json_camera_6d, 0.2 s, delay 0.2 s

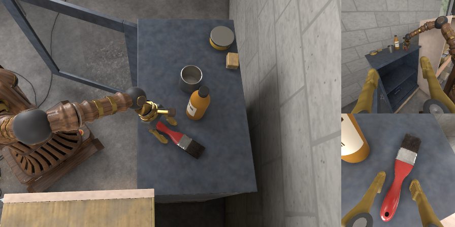R -10 63 1006, 48 53 69, -44 83 -33, 61. L -512 -474 949, 80 60 -3, -55 71 -44, 100. Camera 1492, 7 -34 -94
{"right": {"position": [-0.010, 0.063, 1.006], "rotation": [0.757, 0.144, -0.637, -0.440, 0.834, -0.334], "gripper": 0.061}, "left": {"position": [-0.512, -0.474, 0.949], "rotation": [0.241, -0.374, -0.895, -0.547, 0.710, -0.444], "gripper": 0.100}}

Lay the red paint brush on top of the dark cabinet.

{"right": {"position": [-0.017, 0.035, 0.971], "rotation": [0.767, 0.118, -0.630, -0.407, 0.849, -0.337], "gripper": 0.061}, "left": {"position": [-0.512, -0.474, 0.949], "rotation": [0.242, -0.374, -0.895, -0.546, 0.710, -0.444], "gripper": 0.100}}
